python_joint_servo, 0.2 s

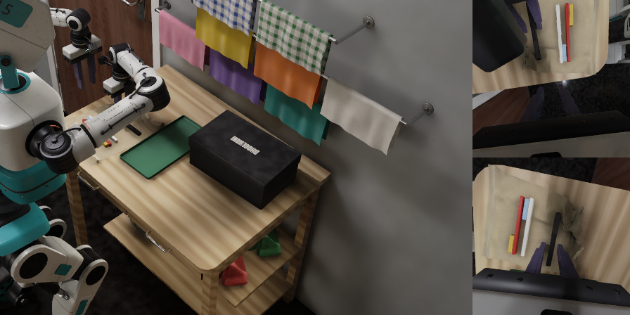R joints 102 9 -104 86 104 -79 -18, 453 10 53, 0 1 -100, 100 3 0, 31. L joints 93 44 -83 110 95 -98 -24, 425 182 108, 1 0 -100, -100 1 -1, 39. Torso joints 280. Base. Camera -542 -1353 1480, 55 46 -70, 69 -72 7
right.servo_j([1.783, 0.155, -1.820, 1.494, 1.807, -1.372, -0.316])
right.gripper.move(0.031)
left.servo_j([1.630, 0.774, -1.441, 1.915, 1.663, -1.719, -0.427])
left.gripper.move(0.039)
torso.move(0.280)
base.move(0.000, 0.000, 0.000)

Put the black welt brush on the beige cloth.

right.servo_j([1.780, 0.144, -1.846, 1.494, 1.794, -1.344, -0.299])
right.gripper.move(0.028)
left.servo_j([1.631, 0.774, -1.440, 1.915, 1.665, -1.720, -0.427])
